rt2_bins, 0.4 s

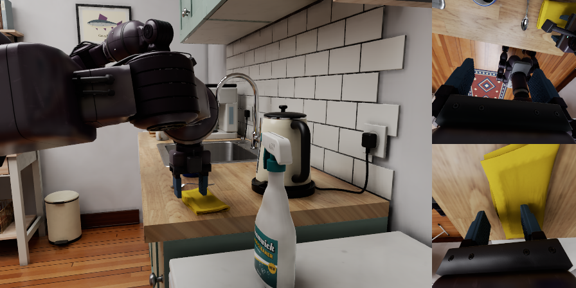R 640 71 946, -1 -1 -100, 99 11 -1, 54. L 587 277 1186, 0 0 -100, 0 -100 0, 94. Camera 515 -726 1200, 23 96 -17, 97 -23 0

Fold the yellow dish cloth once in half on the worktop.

0 112 126 175 128 128 128 109 128 128 128 128 128 128 0
